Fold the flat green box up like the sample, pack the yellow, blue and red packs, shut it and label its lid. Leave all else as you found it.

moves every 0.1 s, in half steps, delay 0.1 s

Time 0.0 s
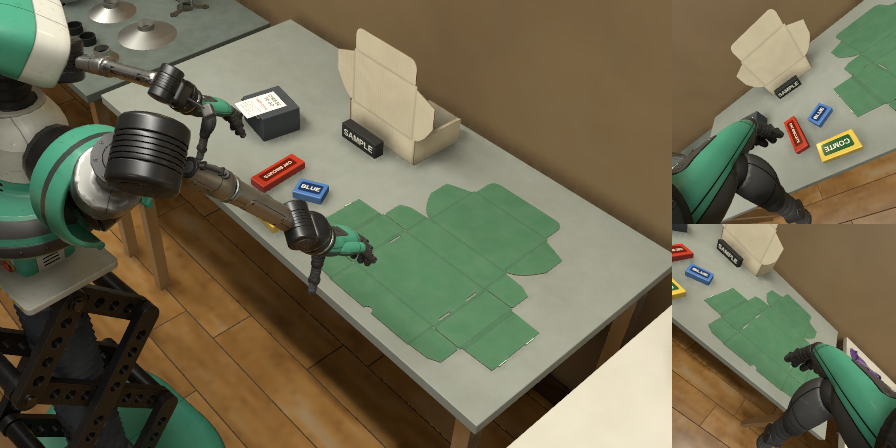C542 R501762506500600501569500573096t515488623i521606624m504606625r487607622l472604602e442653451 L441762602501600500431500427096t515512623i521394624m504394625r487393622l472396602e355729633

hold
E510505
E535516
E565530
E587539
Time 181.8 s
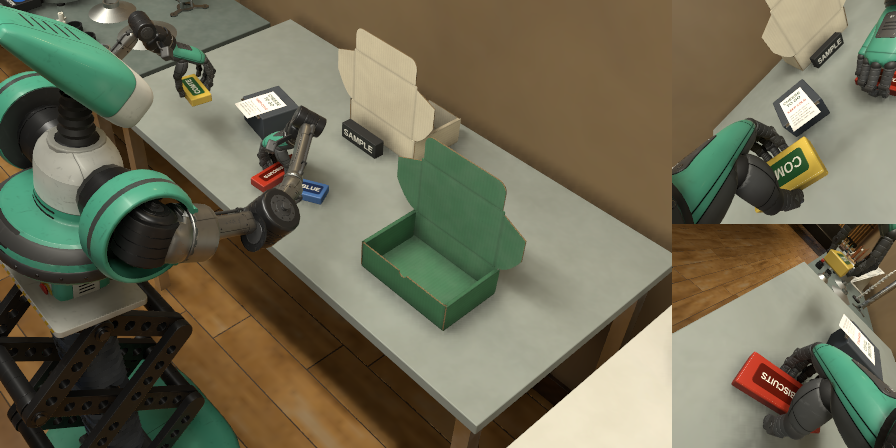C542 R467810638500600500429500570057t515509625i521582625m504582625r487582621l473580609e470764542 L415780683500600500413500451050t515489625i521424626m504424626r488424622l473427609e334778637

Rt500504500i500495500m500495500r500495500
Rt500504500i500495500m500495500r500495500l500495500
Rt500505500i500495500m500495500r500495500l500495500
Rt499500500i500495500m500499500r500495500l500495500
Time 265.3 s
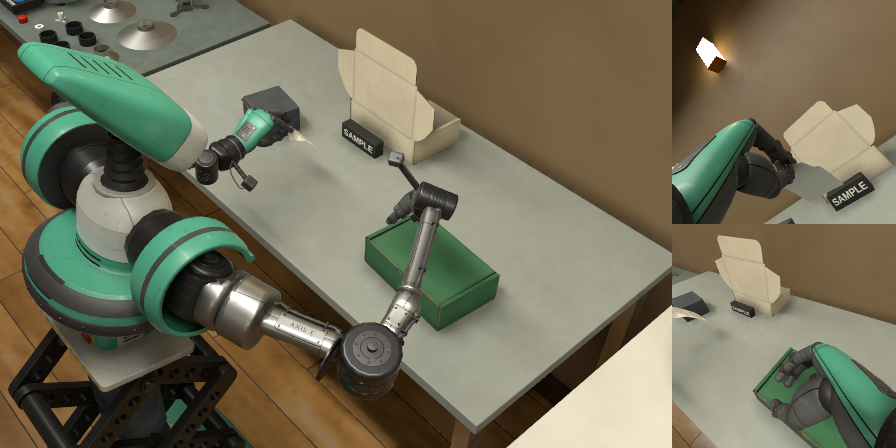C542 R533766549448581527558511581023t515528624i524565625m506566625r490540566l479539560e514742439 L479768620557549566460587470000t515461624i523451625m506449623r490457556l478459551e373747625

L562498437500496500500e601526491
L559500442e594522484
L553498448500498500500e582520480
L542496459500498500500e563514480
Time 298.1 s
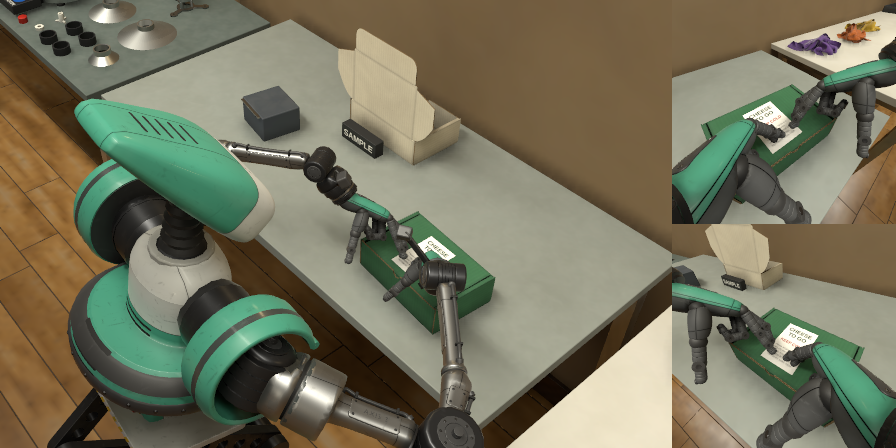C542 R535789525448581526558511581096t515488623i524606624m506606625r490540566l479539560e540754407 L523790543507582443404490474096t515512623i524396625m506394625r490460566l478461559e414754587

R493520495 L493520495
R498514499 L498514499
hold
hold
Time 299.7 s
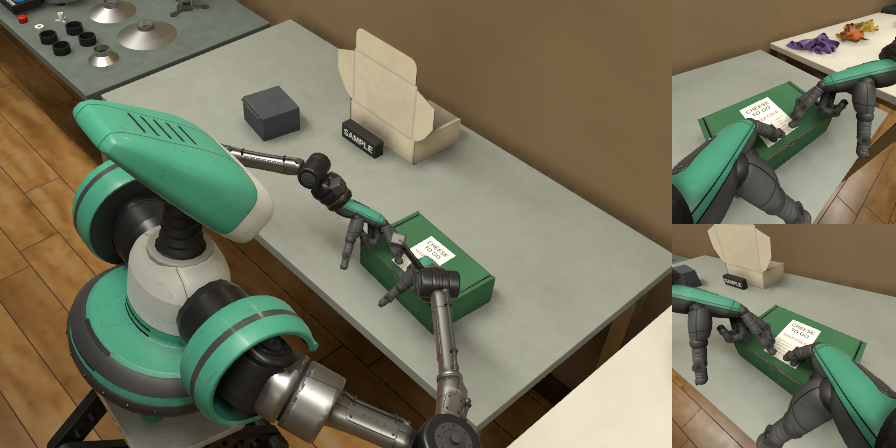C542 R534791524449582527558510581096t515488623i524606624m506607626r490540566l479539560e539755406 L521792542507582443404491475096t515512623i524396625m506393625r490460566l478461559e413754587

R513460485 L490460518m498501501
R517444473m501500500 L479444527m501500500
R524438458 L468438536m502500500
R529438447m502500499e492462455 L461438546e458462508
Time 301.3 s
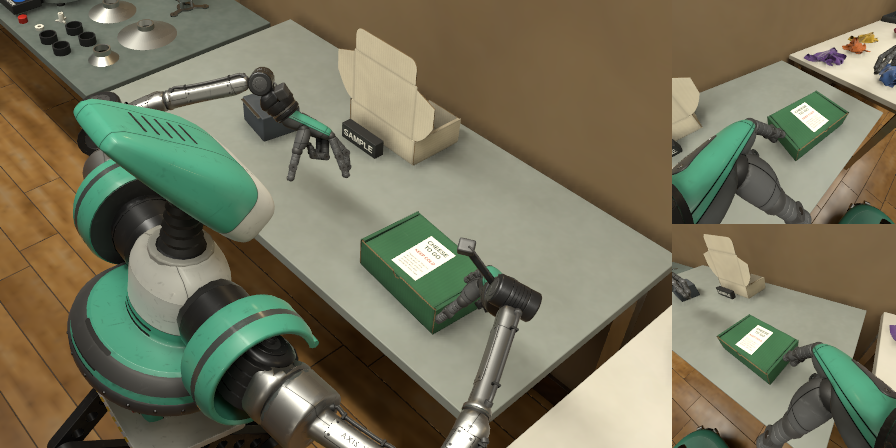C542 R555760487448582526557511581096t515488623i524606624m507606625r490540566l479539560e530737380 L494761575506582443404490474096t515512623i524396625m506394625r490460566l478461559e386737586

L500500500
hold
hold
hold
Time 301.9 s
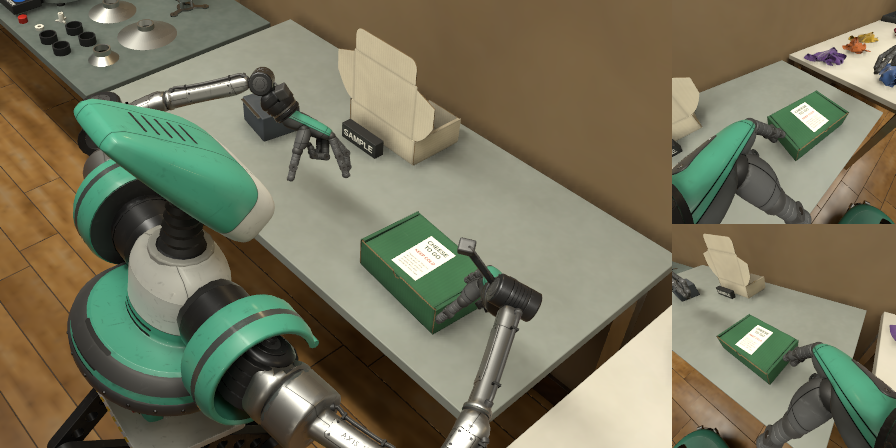C542 R555760487448582526557511581096t515488623i524606624m507606625r490540566l479539560e530737380 L494761575506582443404490474096t515512623i524396625m506394625r490460566l478461559e386737586

hold
hold
hold
hold
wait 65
done
